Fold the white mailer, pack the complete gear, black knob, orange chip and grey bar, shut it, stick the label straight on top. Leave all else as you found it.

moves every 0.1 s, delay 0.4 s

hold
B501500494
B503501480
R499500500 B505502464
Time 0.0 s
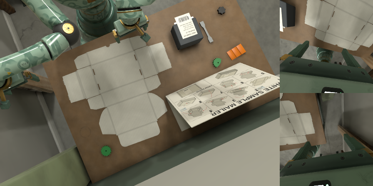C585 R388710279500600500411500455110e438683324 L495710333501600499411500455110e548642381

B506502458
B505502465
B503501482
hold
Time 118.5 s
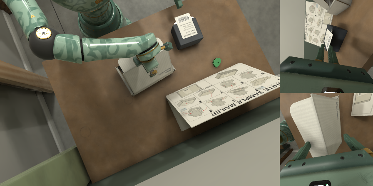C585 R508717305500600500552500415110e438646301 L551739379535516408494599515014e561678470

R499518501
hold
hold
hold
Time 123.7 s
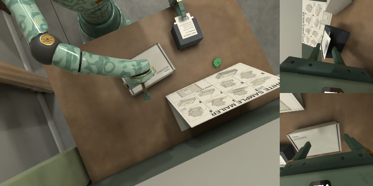C585 R503729287500600500415500447105e436650300 L555744367534516407494599515040e563683461

hold
L498498503
L496489508
L494475515
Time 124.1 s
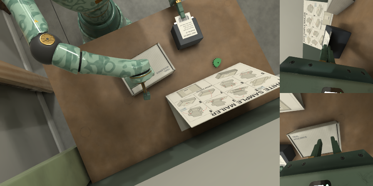C585 R503729287500600500415500447030e436651300 L555743367535514407495599513000e563683461

L492463519
L487463510500499500500
L479470493500498500500
L472482475500498500500
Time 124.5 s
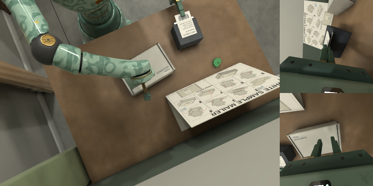C585 R504729287500600500415500447030e436651300 L555740369535516407494599514000e563681463

L469494464500497499500e510527452
L468502460500497499500e507533441
L468503459500497500500e499535441
L468503459500497500500e492536444
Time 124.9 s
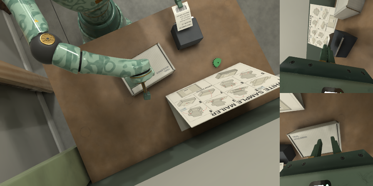C585 R503729288500600500415500447030e436651300 L548727371537516408494599515000e561675471

L468503459500497500500e485535446
L469503459500496500500e480533449
L468503459500496500500e475531451
L468504459500497500500e472528454
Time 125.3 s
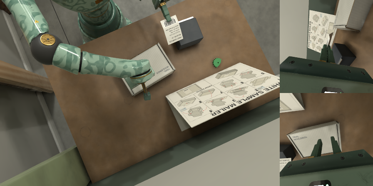C585 R504729287500600500415500447030e436651300 L535727353541516410494599514000e564688449

L468503459500497500500e469524456
L469503459500497500500e466519458
L469503460500497500500e464515460
L471503463500497500500e465511464
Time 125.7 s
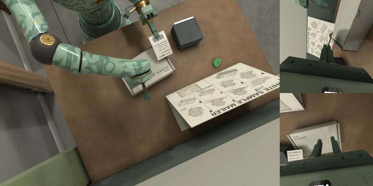C585 R503729287500600500415500447030e436651300 L521728335546516413493599514000e556702426

L474502467500498500500e469507469
L482502477500499500500e478503479
L492500490
hold
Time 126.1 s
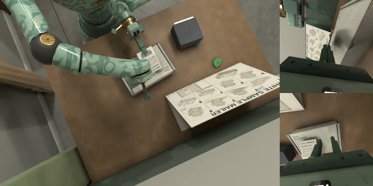C585 R503729287500600500415500447030e436651300 L508730318550516415492599514000e542711408

hold
hold
hold
R507505507 L499510501
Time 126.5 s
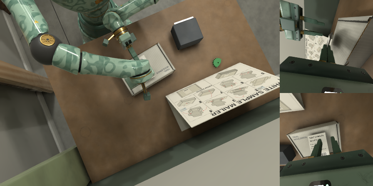C585 R503729287500600500415500447030e436651300 L502730309552516416492599514000e532713398

R516510513 L499519503
R520514515 L499522504
R518516512500501500500 L499518503
R511520507 L498514502
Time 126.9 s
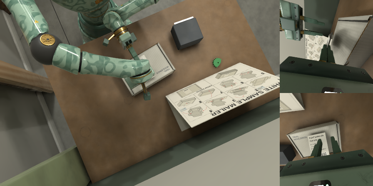C585 R504729287500600500415500448030e436651300 L502731309552516416492599514000e532713398

R506522504 L498509502
R503519502 L499505501
R501515501
R499512500
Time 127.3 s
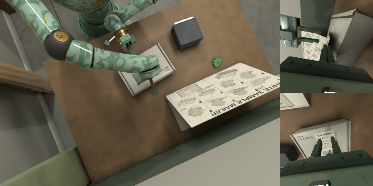C585 R511736293500600500415500448030e443656304 L502739311552516416492599514000e530716400

R499509500
L500499501
hold
hold
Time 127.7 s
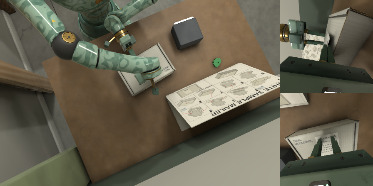C585 R512744294500600500414500448030e446662306 L501741311552516416492599514000e529717400

L500500501500500500510
hold
hold
hold
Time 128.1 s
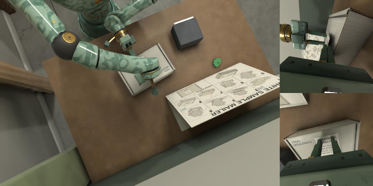C585 R512744293500600499414500448030e446663306 L501741311552516416492599514000e530716400

L499500501
L499499502
L497498506e501499501
L494498511
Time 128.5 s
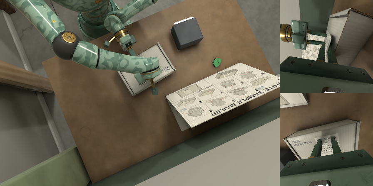C585 R512744293500600499414500448030e446663306 L501741311551516416492599513009e530716400

R499500502 L491496514
R497494504 L489495517
R493491512 L498493521
R486492523e490479492 L516489525
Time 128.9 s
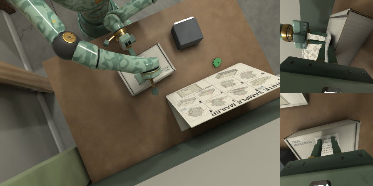C585 R512744293500600499414500448030e446663306 L501740312551516416492599513010e530716400

R485499524 L531488527e533490523
R491505515 L537488525e535484524
R496508506 L538489522e533482526
R499507502 L538489521e532480527
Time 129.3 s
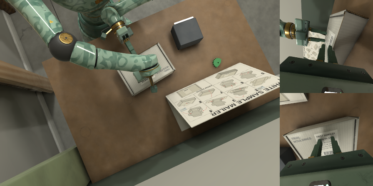C585 R510742297500600499414500448030e445661305 L499738320551516416492599514010e530719405

R499501502 L538490521e530478528
R498492503 L539490521e528475530
R493490511 L531492516e521480524
R485494524 L514496509e510490511
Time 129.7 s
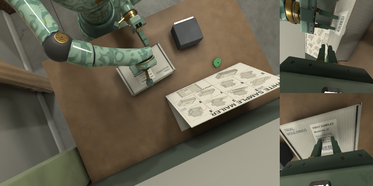C585 R507745302500600500414500448030e442657303 L514733331551516416492599514010e544713416

R483501525 Le502498502
R489506515
R496508506 L500500499
R500507503
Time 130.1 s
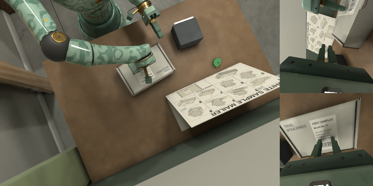C585 R505742306500600500414500448030e441654303 L528730339551516416492599514010e556703427

R500502501
R500495500
R500493500
hold
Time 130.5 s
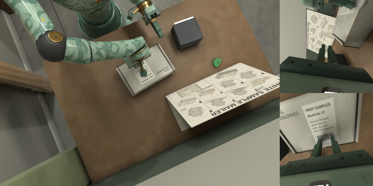C585 R501745312500600500414500448030e440652302 L528730339551516416492599514010e556703428

hold
hold
R495481494500500500540 L499500501500500500540
R489465488 L499500501500500500540
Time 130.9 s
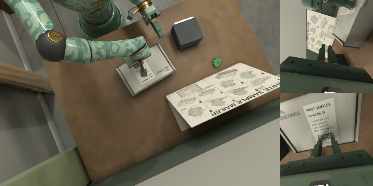C585 R501743312500600500414500448030e440652302 L528730339551516416492599514010e556703428

R479466480 L499499500500500500540
R468477473 L500499500500500500527
R463482469
R462484469
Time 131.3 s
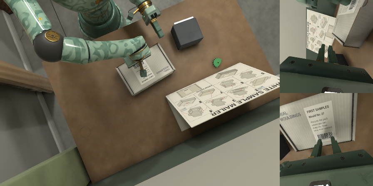C585 R500738310500600500414500448045e439650301 L528730339551516416492599514027e556703428

R463484470
R465485472
R478491483
R492496494
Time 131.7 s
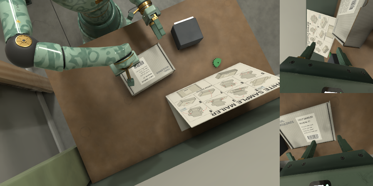C585 R487728299501600500415500448070e424642295 L528730339551516416492599514070e556703428

hold
hold
R500500500
hold
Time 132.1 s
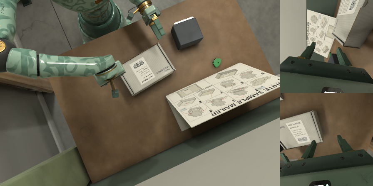C585 R475723289501600500415501448070e409639292 L528729339551516416492599514070e556703428

L503491503
L509475508
L514462512
L516458514e516474518
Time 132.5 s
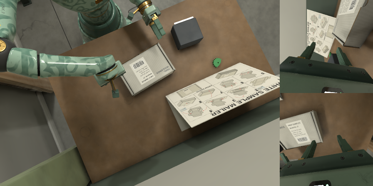C585 R475723289500600500414500448070e409639292 L528730339551516416492599514070e556703428

L512468511
L506484505
hold
hold
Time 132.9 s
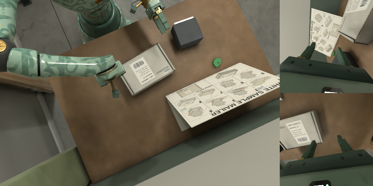C585 R475723289500600500414500448070e409639292 L533718342551516416492599514070e560698432

hold
hold
hold
hold
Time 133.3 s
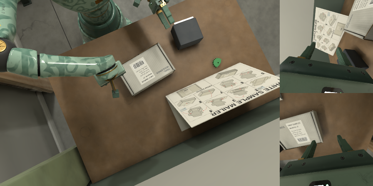C585 R475723289500600500414500448070e409639292 L535712344551516416492599514070e563692436

hold
hold
hold
hold
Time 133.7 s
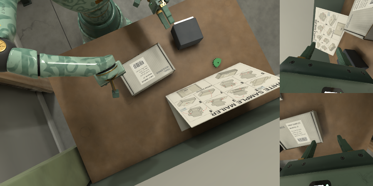C585 R475723289500600500414500448070e409639292 L535712344551516416492599514070e563692436

hold
hold
hold
hold
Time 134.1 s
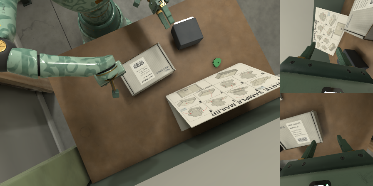C585 R475723289500600500414500448070e409639292 L535712344551516416492599514070e563692436

done
